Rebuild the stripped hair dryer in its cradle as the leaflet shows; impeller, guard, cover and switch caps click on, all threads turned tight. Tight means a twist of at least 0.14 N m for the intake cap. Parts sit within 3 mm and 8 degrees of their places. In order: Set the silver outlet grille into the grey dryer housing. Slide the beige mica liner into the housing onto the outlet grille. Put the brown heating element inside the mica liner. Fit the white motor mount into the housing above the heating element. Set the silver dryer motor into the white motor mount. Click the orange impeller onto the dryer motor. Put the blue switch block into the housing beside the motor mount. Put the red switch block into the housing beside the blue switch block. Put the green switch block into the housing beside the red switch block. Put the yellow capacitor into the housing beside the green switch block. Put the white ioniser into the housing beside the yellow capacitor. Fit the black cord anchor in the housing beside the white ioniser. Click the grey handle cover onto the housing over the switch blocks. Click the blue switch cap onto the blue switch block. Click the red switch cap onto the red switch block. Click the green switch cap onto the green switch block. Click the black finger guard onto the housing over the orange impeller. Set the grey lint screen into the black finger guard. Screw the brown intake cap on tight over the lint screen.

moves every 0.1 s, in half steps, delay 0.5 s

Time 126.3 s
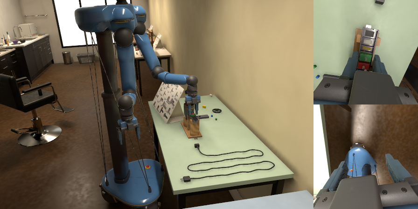C524 R454678533500600500412500453094e450639610 L554681620502599486401500486038e496626684

L574520596508522499500
L565526600508524499500
L557528604510524498500
L552530606510526498500
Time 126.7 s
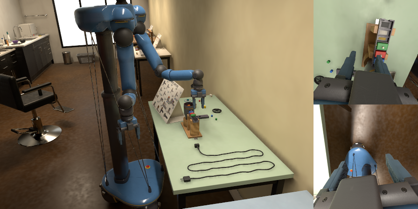C524 R454678533500600500412500453094e450639610 L569678632500599489400500496048e505623686

L546534608510526498500
L538536610509526496500
L531538613509528496500
L522538613509526496500
